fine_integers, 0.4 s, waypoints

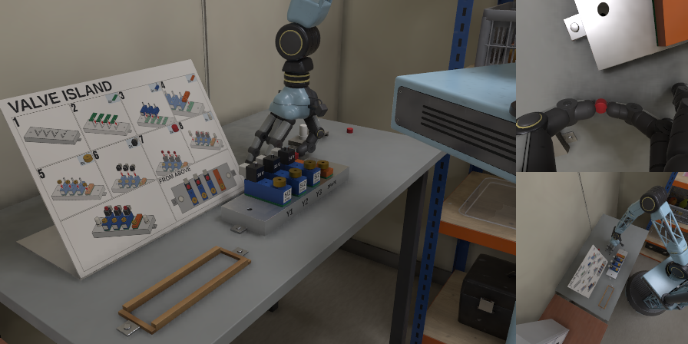R 612 160 15, 1 1 -100, -14 99 1, 14, tips 0 -21 158, 30 107 170, 0 16 160, -30 107 170. Base. Camera -406 702 460, 84 -37 -39, -40 -91 -1
61187,16045,1545,-2187,31276,176,1355,0,-2103,15789,3034,10740,17004,0,1582,15998,-3034,10699,16991,0,0,0

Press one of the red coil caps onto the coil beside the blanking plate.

57163,18805,5672,4559,31059,-26,0,0,-1893,15676,3034,10664,17025,0,1243,15822,-3034,10529,17101,19,2,-2
